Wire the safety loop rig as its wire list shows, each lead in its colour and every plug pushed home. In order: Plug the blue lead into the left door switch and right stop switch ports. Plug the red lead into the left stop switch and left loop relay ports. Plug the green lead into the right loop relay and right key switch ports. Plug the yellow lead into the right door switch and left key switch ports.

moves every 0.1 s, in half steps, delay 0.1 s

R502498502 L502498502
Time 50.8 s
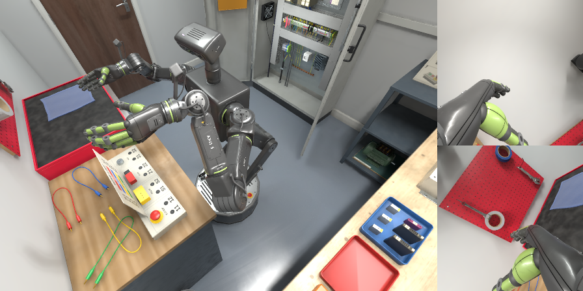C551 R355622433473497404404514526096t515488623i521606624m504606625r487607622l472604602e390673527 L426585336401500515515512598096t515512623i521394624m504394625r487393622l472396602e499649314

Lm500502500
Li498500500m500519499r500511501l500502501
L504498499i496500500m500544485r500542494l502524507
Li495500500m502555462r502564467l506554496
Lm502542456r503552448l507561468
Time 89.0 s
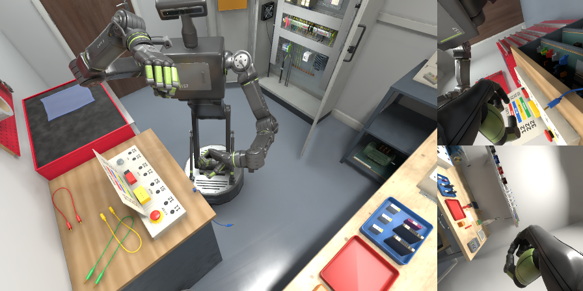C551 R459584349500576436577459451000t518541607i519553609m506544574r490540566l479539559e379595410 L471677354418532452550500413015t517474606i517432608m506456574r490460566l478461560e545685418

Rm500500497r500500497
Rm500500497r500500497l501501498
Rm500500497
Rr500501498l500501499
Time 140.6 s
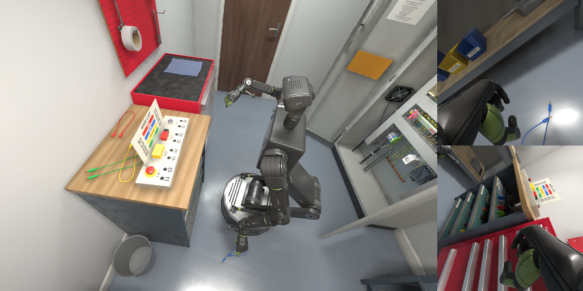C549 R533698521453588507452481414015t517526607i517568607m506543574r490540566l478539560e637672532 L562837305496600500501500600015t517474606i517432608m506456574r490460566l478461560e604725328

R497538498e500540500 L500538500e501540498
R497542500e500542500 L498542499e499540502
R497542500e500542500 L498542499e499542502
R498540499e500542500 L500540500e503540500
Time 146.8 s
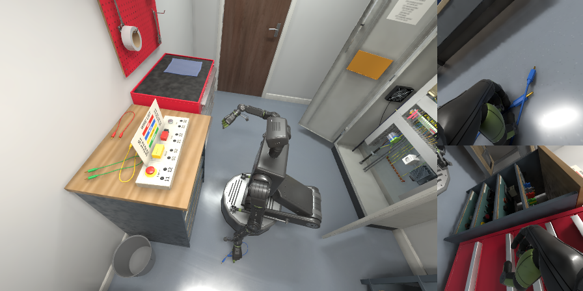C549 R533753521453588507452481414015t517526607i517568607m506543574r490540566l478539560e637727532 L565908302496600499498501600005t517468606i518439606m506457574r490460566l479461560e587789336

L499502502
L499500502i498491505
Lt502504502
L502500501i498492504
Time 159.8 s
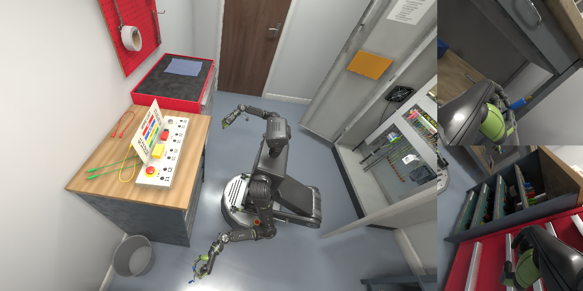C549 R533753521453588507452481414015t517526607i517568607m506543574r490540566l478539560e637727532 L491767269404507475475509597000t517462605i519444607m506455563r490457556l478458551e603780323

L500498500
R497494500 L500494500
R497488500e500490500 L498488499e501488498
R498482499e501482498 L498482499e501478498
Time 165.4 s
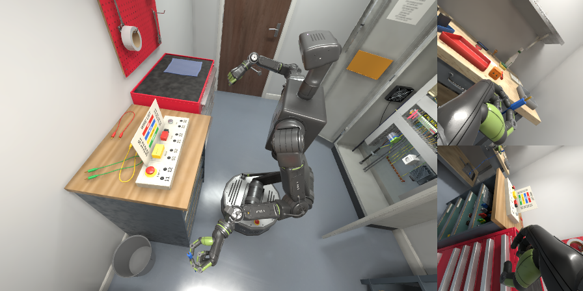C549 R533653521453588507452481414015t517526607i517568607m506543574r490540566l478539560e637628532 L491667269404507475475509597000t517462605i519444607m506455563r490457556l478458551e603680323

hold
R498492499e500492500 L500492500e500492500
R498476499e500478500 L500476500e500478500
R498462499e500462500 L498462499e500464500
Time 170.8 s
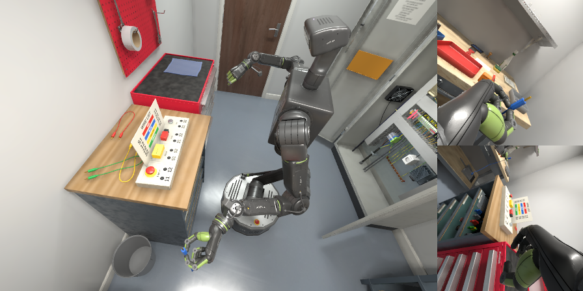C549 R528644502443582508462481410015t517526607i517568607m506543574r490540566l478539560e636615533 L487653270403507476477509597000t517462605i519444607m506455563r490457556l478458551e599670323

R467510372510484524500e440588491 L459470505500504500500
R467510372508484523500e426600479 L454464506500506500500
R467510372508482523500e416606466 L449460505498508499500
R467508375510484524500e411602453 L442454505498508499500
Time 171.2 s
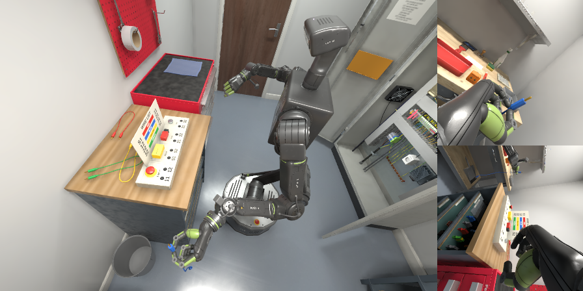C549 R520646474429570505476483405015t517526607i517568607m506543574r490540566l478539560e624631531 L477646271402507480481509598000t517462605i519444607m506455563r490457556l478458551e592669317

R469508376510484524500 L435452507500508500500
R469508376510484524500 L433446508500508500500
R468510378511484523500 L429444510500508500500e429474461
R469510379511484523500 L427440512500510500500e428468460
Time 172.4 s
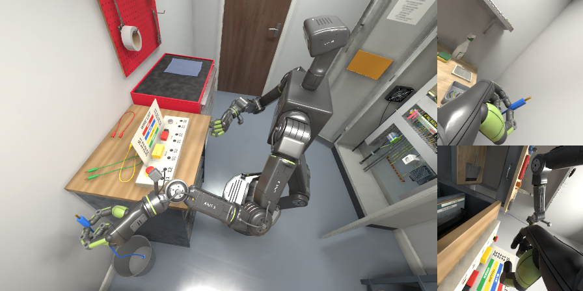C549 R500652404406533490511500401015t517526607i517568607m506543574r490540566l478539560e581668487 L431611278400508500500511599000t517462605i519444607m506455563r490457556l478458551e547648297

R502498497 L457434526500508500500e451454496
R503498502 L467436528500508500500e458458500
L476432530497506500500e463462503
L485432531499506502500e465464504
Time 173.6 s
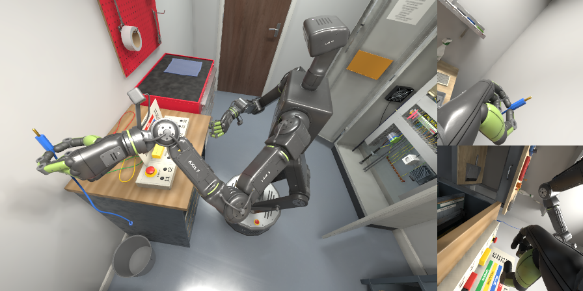C549 R500651403406533489512500401015t517526607i517568607m506543574r490540566l478539560e579668485 L427569300401508508509512599000t517462605i519444607m506455563r490457556l478458551e524625299

L543428556e466468523
L543430556500504500500
L543436556499506502500
L542442558497510500500
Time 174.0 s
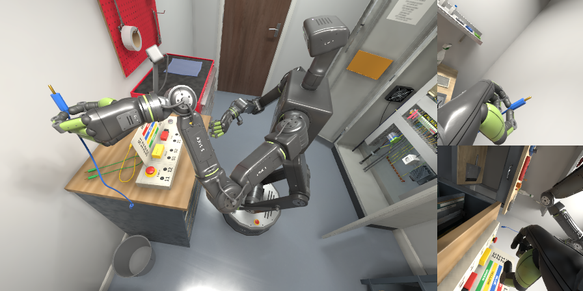C549 R500652403406533489511500401015t517526607i517568607m506543574r490540566l478539560e579668485 L435555312401508510511512599000t517462605i519444607m506455563r490457556l478458551e518619304

L543448560498512499500
L541454562500516500500
L540460564499518502500e482476522
L539468565497520500500e489474512
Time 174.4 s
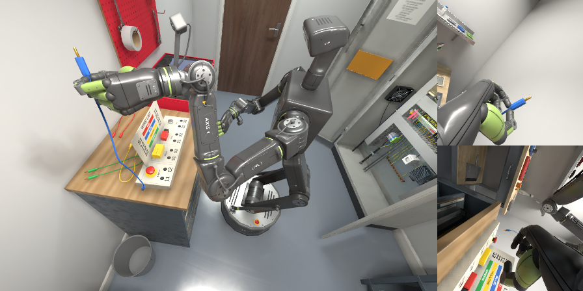C549 R500652403406533489512500401015t517526607i517568607m506543574r490540566l478539560e579668485 L444545325402509519520512597000t517462605i519444607m506455563r490457556l478458551e512613310

L539474565497524500500e494478505
L537480569497528500500e492484511
L537486571497530500500e489492519
L536492573497534500500e490500517
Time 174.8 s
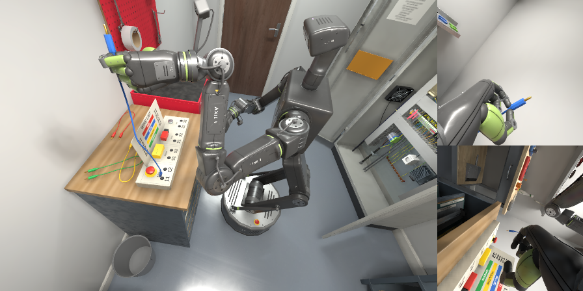C549 R500651402406533489512500401015t517526607i517568607m506543574r490540566l478539560e580668485 L451541340407509537538514592000t517462605i519444607m506455563r490457556l478458551e509608313

L532500575497536500500e492506514
L531504577496540499500
L533506578497540498500
L533508578498540499500
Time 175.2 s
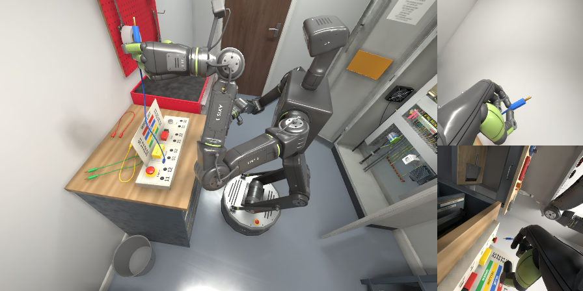C549 R500652403406533489512500401015t517526607i517568607m506543574r490540566l478539560e579668485 L458541357421511560561516577000t517462605i519444607m506455563r490457556l478458551e507609317

L531508579497542500500
L530510581496542499500
L530508578496540499500e491516523
L529508573497538500500e492516524
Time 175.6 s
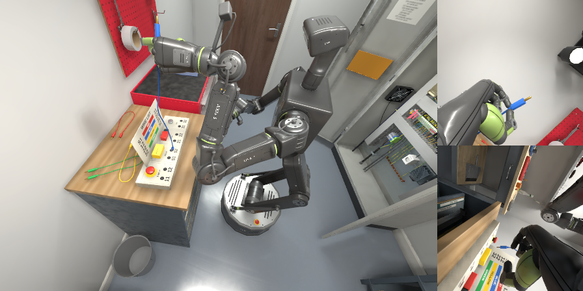C549 R500652403406533489512500401015t517526607i517568607m506543574r490540566l478539560e579668485 L465544375443514581582517555000t517462605i519444607m506455563r490457556l478458551e504612323

L527508569497536500500e494514523
L525506565497532500500
L522506558498530499500
L520506551498526499500
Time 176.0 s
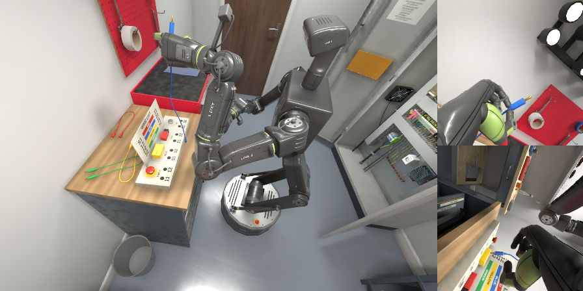C549 R500652403406533489512500401015t517526607i517568607m506543574r490540566l478539560e579668485 L471547390465516592593517532000t517462605i519444607m506455563r490457556l478458551e503615328

L516504546497524500500
L515502541497520500500
L514502535500516500500
L512502528500514500500
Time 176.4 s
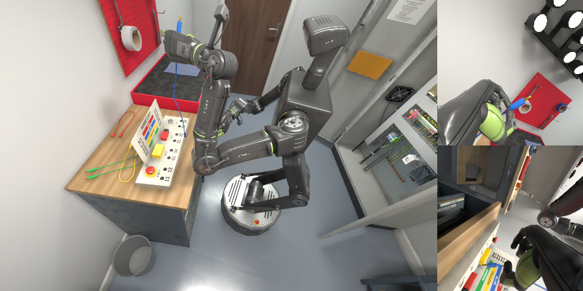C549 R500652403406533489512500401015t517526607i517568607m506543574r490540566l478539560e579668485 L474548400481517597597517516000t517462605i519444607m506455563r490457556l478458551e501616333

L511502523498510499500
L509498514500506500500
L507498510499504502500
hold
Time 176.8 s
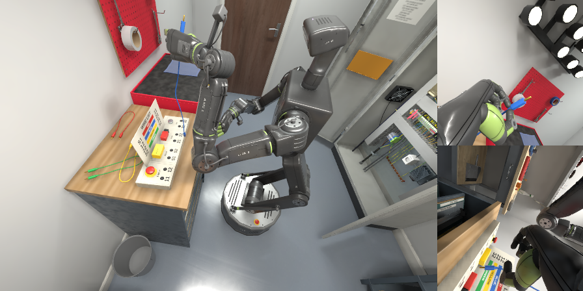C549 R500652403406533489512500401015t517526607i517568607m506543574r490540566l478539560e579668485 L476549404488517598598517509000t517462605i519444607m506455563r490457556l478458551e501617336

hold
hold
hold
hold
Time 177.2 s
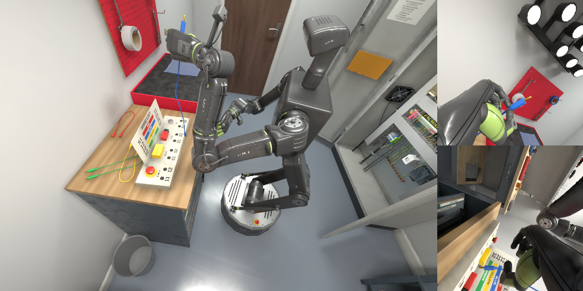C549 R500652403406533489512500401015t517526607i517568607m506543574r490540566l478539560e579668485 L476549404489518598598517508000t517462605i519444607m506455563r490457556l478458551e501617336

R505498504 L506494502
R508496503
hold
hold
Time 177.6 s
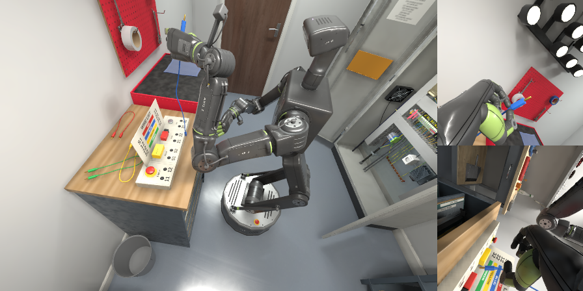C549 R501651403406533489512500401015t517526607i517568607m506543574r490540566l478539560e580668485 L476548404488518598598517508000t517462605i519444607m506455563r490457556l478458551e501617336

hold
hold
hold
hold
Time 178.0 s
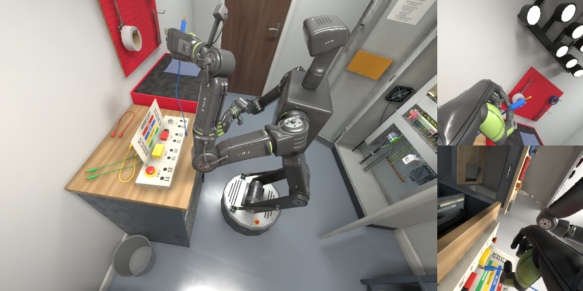C549 R501651403406533489512500401015t517526607i517568607m506543574r490540566l478539560e580668485 L476548404488518598598517508000t517462605i519444607m506455563r490457556l478458551e501617336

hold
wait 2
L504506501
L504516498
L502530494
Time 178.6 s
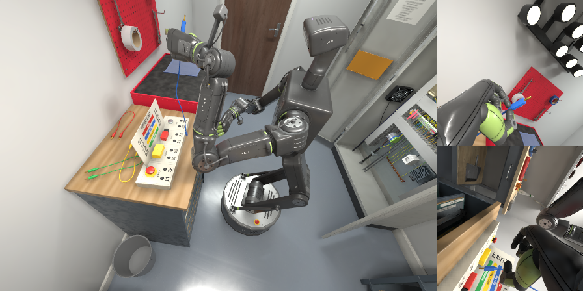C549 R501651403406533489512500401015t517526607i517568607m506543574r490540566l478539560e580668485 L476549404489518598598517508000t517462605i519444607m506455563r490457556l478458551e501617336

L501538491
L497534493
L490524497
L482510502500500500500
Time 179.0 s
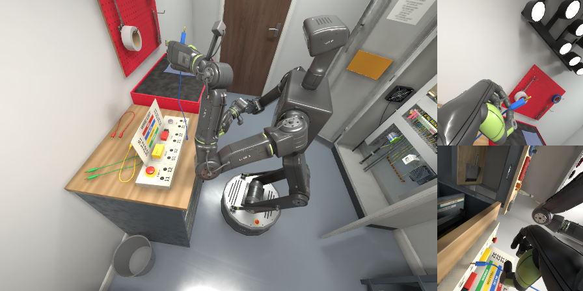C549 R501651403406533489512500401015t517526607i517568607m506543574r490540566l478539560e580668485 L476557403489518598598517508000t517462605i519444607m506455563r490457556l478458551e504625333

L478502504
L479500505
L479498505
L478496504
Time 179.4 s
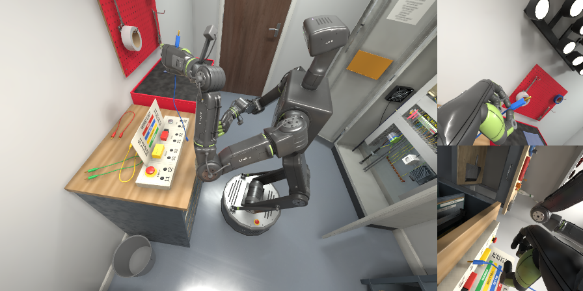C549 R501651403406533489512500401015t517526607i517568607m506543574r490540566l478539560e580668485 L471558403489518598598517508000t517462605i519444607m506455563r490457556l478458551e504627333

L479496502
L479498502
L478498504
L479498505
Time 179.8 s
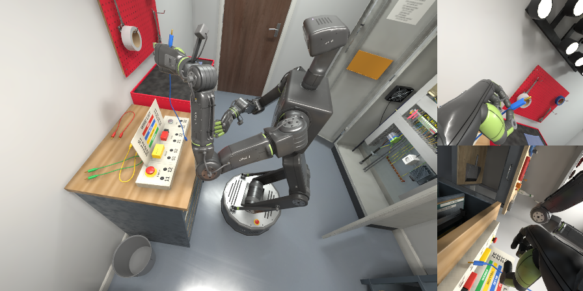C549 R501651403406533489512500401015t517526607i517568607m506543574r490540566l478539560e580668485 L465558403489518598598517508000t517462605i519444607m506455563r490457556l478458551e504626334

L480498503
L486498502
L492496501
L498496503
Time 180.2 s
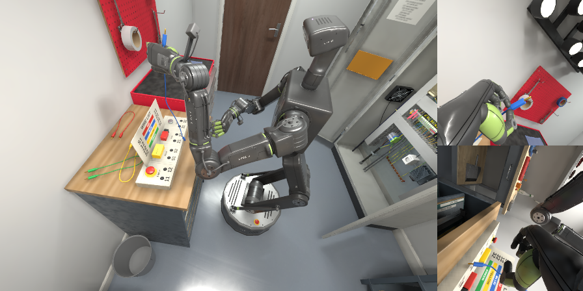C549 R501651403406533489512500401015t517526607i517568607m506543574r490540566l478539560e580668485 L460558403489518598598517508000t517462605i519444607m506455563r490457556l478458551e503626335

hold
hold
hold
hold
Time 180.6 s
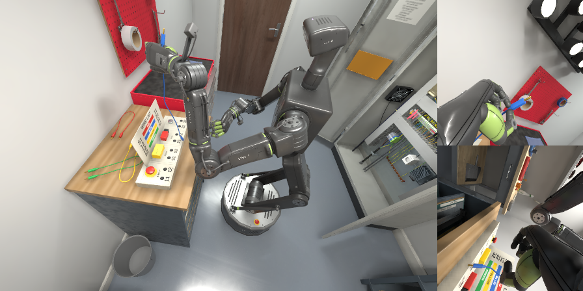C549 R501651403406533489512500401015t517526607i517568607m506543574r490540566l478539560e580668485 L459558403489518598598517508000t517462605i519444607m506455563r490457556l478458551e503626335

hold
R494500501502500501500t500497500i500503500
R488502499504500501500
R476504495508500499500
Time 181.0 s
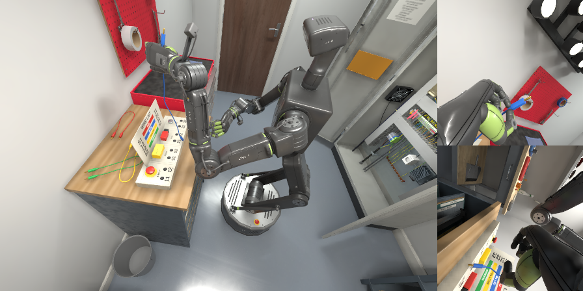C549 R500652403406533489511501401016t517526607i517569607m506543574r490540566l478539560e579668485 L459558403489518598598517508000t517462605i519444607m506455563r490457556l478458551e503626335

R462508495514500498500
R447512491518498498500
R437514489521498498500
R433514486522498496500
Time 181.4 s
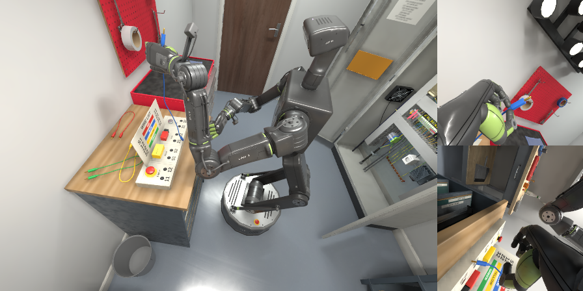C549 R492654401407535492512510401019t517523607i517571607m506543574r490540566l478539560e571664484 L459558403489518598598517508000t517462605i519444607m506455563r490457556l478458551e503626335

R435514487522500496500e442464471
R444512489520500497500e454468472
R457508491515498496500e464472479
R472504497511498498500
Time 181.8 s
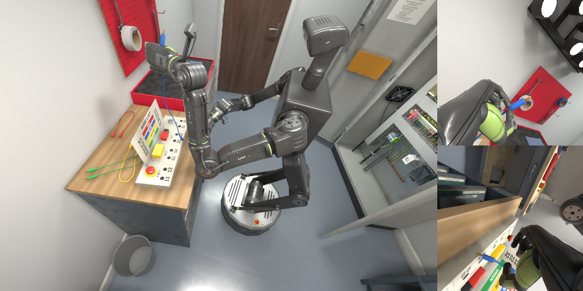C549 R477658399408538498513526404019t517523607i517571607m506543574r490540566l478539560e559656478 L459558403489518598598517508000t517462605i519444607m506455563r490457556l478458551e503626335

R484502498
R494500501502500501500
hold
hold
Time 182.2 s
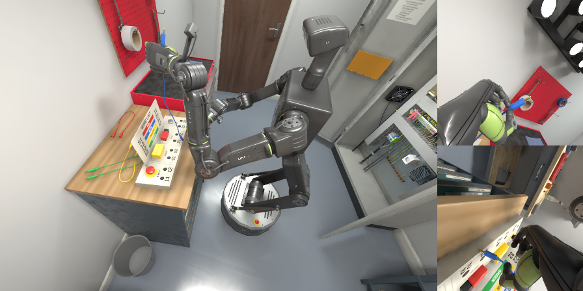C549 R472659398408539499514531406019t517523607i517571607m506543574r490540566l478539560e555653476 L459558403489518598598517508000t517462605i519444607m506455563r490457556l478458551e503626335

hold
R497502500501500498500t500505500i500495500
R490506503501498498500
R485510504501496498500i500495500
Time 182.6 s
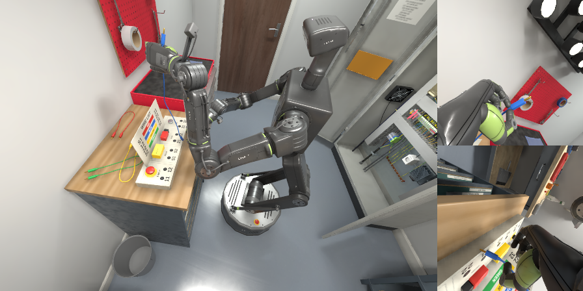C549 R472659398408540499514531406016t517525607i517569607m506543574r490540566l478539560e555653476 L459558403489518598598517508000t517462605i519444607m506455563r490457556l478458551e503626335

R478514506501496498500i500497500
R476514502
R477510501t500498499m500500499
R483506500t500501498i501495498m500500497r500501498l500501498
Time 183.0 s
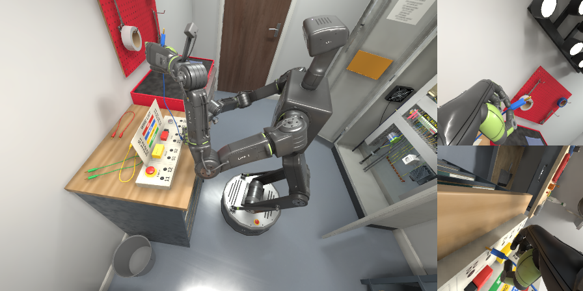C549 R466663399409541497517531407011t517528607i517566608m506543574r490540566l478539560e553651476 L459558403489518598598517508000t517462605i519444607m506455563r490457556l478458551e503626335

R488504499t500499500i500499500m500501500r500501500l501500500
Rt500503499i500497499m500500499r500500499l501500499
R500498503t500501501i499502501m500500502r500500502l500500501
Rr500500501
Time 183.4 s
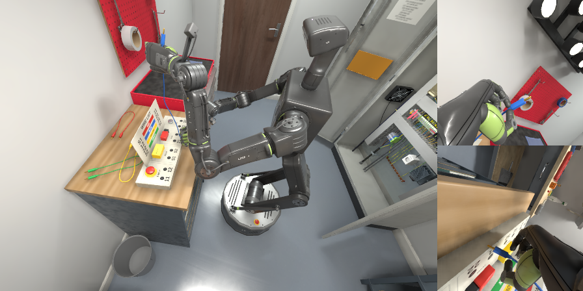C549 R464664398409541497517531407009t517529606i518563607m506543573r490540565l479539559e552650474 L459558403489518598598517508000t517462605i519444607m506455563r490457556l478458551e503626335

hold
Rt500505500i500495500
hold
hold
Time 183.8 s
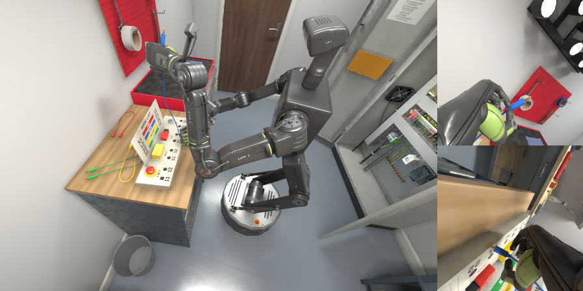C549 R464664399409541497517531407006t517532606i518563608m506543574r490540566l478539560e552650474 L459558403489518598598517508000t517462605i519444607m506455563r490457556l478458551e503626335

Ri501495500
Ri500495500
Rt500501500i500495500
Rt500502500i500495500
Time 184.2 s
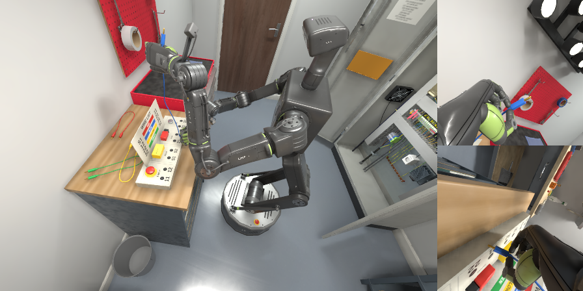C549 R464664399409541497517531407000t517535606i518557608m506543574r490540566l478539560e552650474 L459558403489518598598517508000t517462605i519444607m506455563r490457556l478458551e503626335

Rt501503500i501495500
Rt501501499i501498499
Rt501503497i501497497m500500497r500500498l501500498
Rt501504497i501496496r500500497
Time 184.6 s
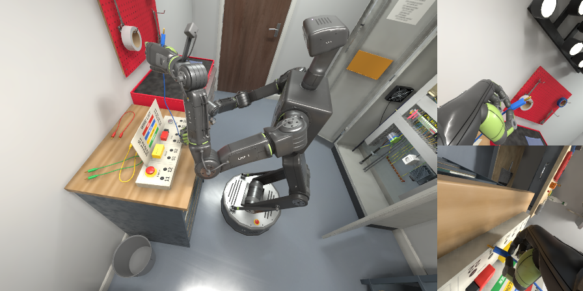C549 R464664399409541497517531407000t518535607i519554608m506543574r490540566l478539560e552650474 L459558403489518598598517508000t517462605i519444607m506455563r490457556l478458551e503626335

Ri500497497m500500497l501500497
Ri500496498m500500497r500500497
Rt500503499i500497499m500500497r500500497l500500498
Rt500502500m500500497r500500497l500500498
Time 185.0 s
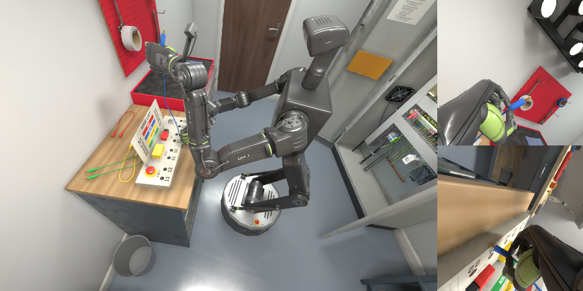C549 R464664399409541497517531407000t518536605i519554607m506543570r490540562l479540557e552650474 L459558403489518598598517508000t517462605i519444607m506455563r490457556l478458551e503626335

Rm500500497r500501498l500500498 L504498501
R503492500i500498499l500501499 L507502497498502503500
R502486501497500500500m500501500 L507510493495506511500
R490480503491502499500 L511522488489510519500
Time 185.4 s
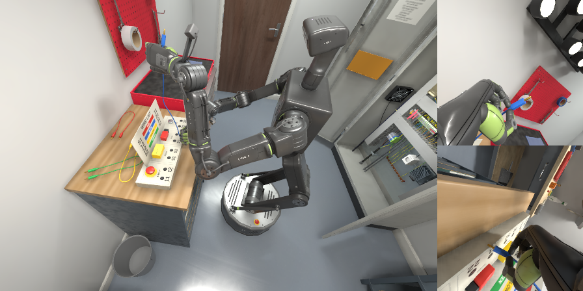C549 R464663399409540497517531407000t518535606i519554608m506543567r491541560l479540554e552650474 L460559403489519598598519507000t517462605i519444607m506455563r490457556l478458551e504626335

R479478505484504498500 L513534482484514525500
R468476504478504499500 L518544476477518535500
R461480506474504498500e488484499 L521554471474522543500
R461486506474504498500e483476503 L523558468472524546500
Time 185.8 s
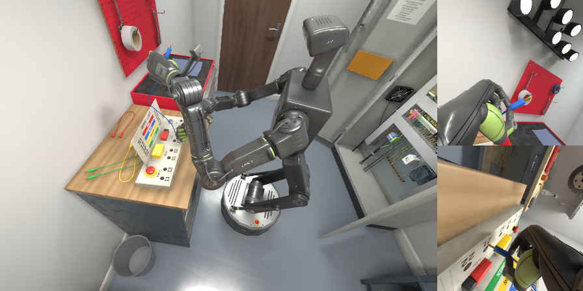C549 R458659399409541494515519403000t518536606i519554608m506544568r491541560l479541555e551648474 L463568398495531595591540491000t517462605i519444607m506455563r490457556l478458551e508632328

R464490506476504500500e484474505 L525560469470526548500
R474494506481504499500e486480502 L527560470470526548500
R484498505488504499500e490486500 L524562470470526548500
L526562472469526549500
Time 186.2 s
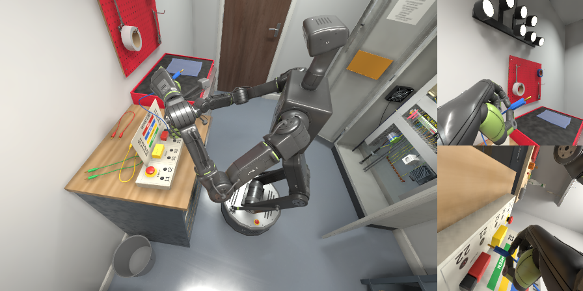C549 R450658400409541491512503401000t518536606i519554608m506544568r491541560l479541555e548644475 L468582391499550587569563464000t517462605i519444607m506455563r490457556l478458551e516639320

L526562472469526549500
L524564473469526549500
R503498502 L525566476469526549500
L524566478470526548500
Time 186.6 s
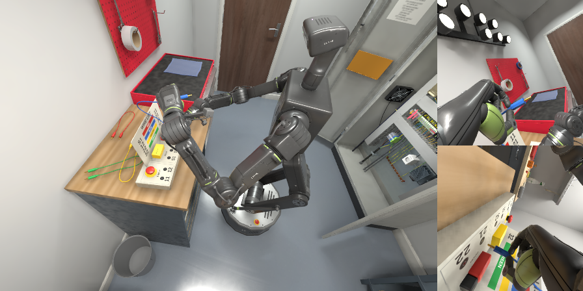C549 R450658400409541491511502401000t518536606i519554608m506544568r491541560l479541555e548643475 L472597384494567574534571439000t517462605i519444607m506455563r490457556l478458551e520643317

L524566478469524547500
L524568478468524548500
L524568478469526549500e519516494
L525568479469526549500
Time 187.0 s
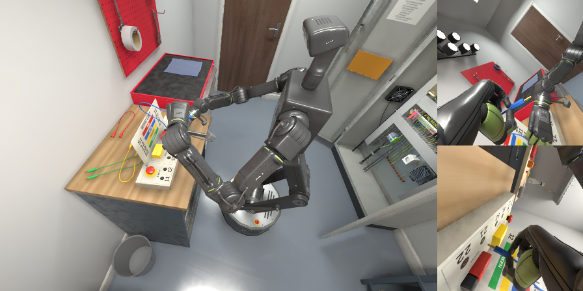C549 R450658400409541491511502401000t518536606i519554608m506544568r491541560l479541555e548643475 L476613378480578559497560420000t517462605i519444607m506455563r490457556l478458551e525646314

L525570479469526547500
L524568478469524547500
L524566478470524545500
L521556481475522538500
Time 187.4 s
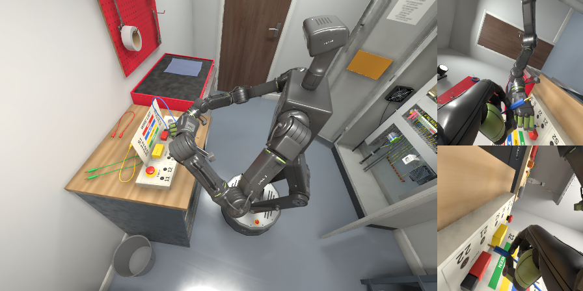C549 R450658400409541491511502401000t518536606i519554608m506544568r491541560l479541555e548643475 L480628373463580547463534413000t517462605i519444607m506455563r490457556l478458551e531651311

L516544485481518530500
L511530491486512522500
L509518494491506513500
L506506499495502506500
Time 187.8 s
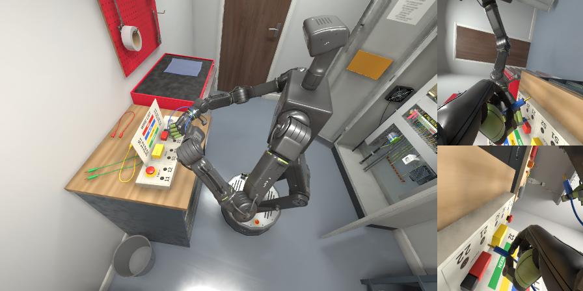C549 R450658400409541491511502401000t518536606i519554608m506544568r491541560l479541555e548643475 L483637369452577542448513416000t517462605i519444607m506455563r490457556l478458551e538653309

L504500501
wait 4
R504496501
hold
R503496500
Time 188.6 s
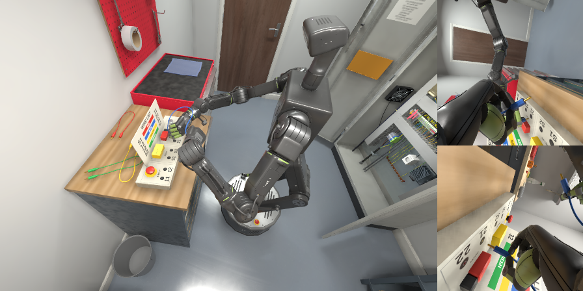C549 R450658400409541491511502401000t518536606i519554608m506544568r491541560l479541555e548643475 L483638369451577541448512416000t517462605i519444607m506455563r490457556l478458551e539654309

hold
hold
hold
R508500503
R512504504
